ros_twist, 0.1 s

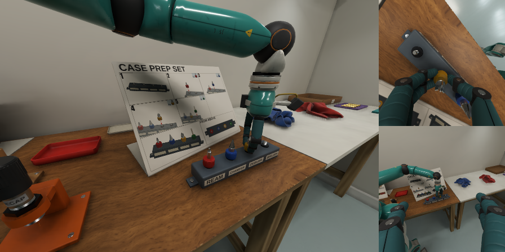R 277 -248 430, 57 74 -35, 78 -62 -4, 126, tips 0 -75 146, 12 74 147, -12 74 147. L 515 128 58, 1 0 -100, -93 -36 -1, 16, tips 0 17 145, 12 -16 146, -12 -17 146. Head 41 22. Camera 179 60 236, 70 60 -38, 65 -76 0

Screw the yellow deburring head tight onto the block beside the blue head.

right_twist: {linear: {x: 0.000, y: 0.000, z: 0.000}, angular: {x: 0.00, y: 0.00, z: 0.00}}
right_gripper: {position: 0.126}
right_thumb: {thumb_x: 0.000, thumb_y: 0.000, thumb_z: 0.000}
right_index: {index_x: 0.000, index_y: 0.000, index_z: 0.000}
right_middle: {middle_x: 0.000, middle_y: 0.000, middle_z: 0.000}
left_twist: {linear: {x: -0.004, y: 0.000, z: -0.001}, angular: {x: -0.06, y: 0.00, z: -2.09}}
left_gripper: {position: 0.001}
left_thumb: {thumb_x: 0.000, thumb_y: 0.000, thumb_z: 0.000}
left_index: {index_x: 0.000, index_y: 0.000, index_z: 0.000}
left_middle: {middle_x: 0.000, middle_y: 0.000, middle_z: 0.000}
head: {pan: 0.00, tilt: 0.00}
